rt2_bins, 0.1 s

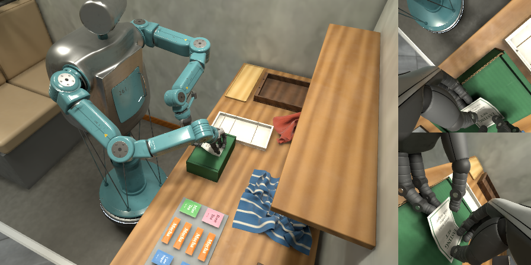R 582 -33 87, 26 4 -96, -2 100 4, 19, tips 15 29 125, 21 63 126, 4 62 125. L 509 -30 102, 90 -1 -44, 44 15 89, 16, tips 15 -31 125, 21 -63 125, 4 -62 125. Base. Camera 829 -777 965, -29 64 -71, 91 42 0

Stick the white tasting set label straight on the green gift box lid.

0 128 128 128 128 128 128 198 128 128 128 128 128 128 128 128 128 123 129 129 128 128 128 212 128 128 128 128 128 128 128 128 128 128 128 128
